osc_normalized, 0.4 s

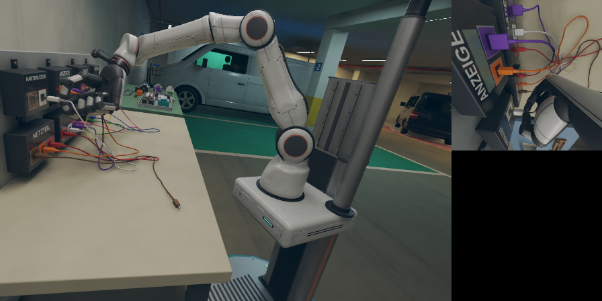R 706 -222 1053, 77 63 -11, -15 2 -99, 0, tips 24 53 155, 27 77 158, 9 63 89, -15 61 80, -31 59 72. Base. Camera 647 534 1210, -50 -80 -31, -86 47 18

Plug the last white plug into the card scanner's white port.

[0.026, -0.009, 0.006, 0.010, 0.017, 0.000, 1.00, 0.000, 0.000, 0.000, 0.000, 0.000, 0.000, 0.000, 0.000, 0.000, 0.000, 0.000, 0.000, 0.000, 0.000, 0.000, 0.000, 0.000, 0.000]
